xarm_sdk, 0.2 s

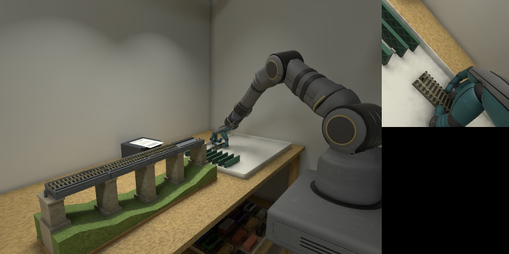R 583 -242 846, 0 0 -100, 100 1 0, 17, tips 14 18 90, 15 59 92, 5 36 62. Base. Camera 6 622 1181, 64 -74 -23, -76 -65 -1
arm.set_servo_cartesian([582.9, -242.4, 846.4, -180.0, -0.3, 90.7])
arm.set_gripper_position(181)
arm.move_thumb(13.9, 17.8, 90.1)
arm.move_index(14.5, 58.9, 91.7)
arm.move_middle(5.4, 36.2, 62.2)
base.move(0.0, 0.0, 0.0)

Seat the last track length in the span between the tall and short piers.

arm.set_servo_cartesian([582.8, -242.5, 846.8, -180.0, -0.2, 90.7])
arm.set_gripper_position(152)
arm.move_thumb(13.8, 19.1, 90.1)
arm.move_index(14.3, 55.1, 91.7)
arm.move_middle(5.4, 36.2, 62.4)
base.move(-0.2, 0.1, 0.0)
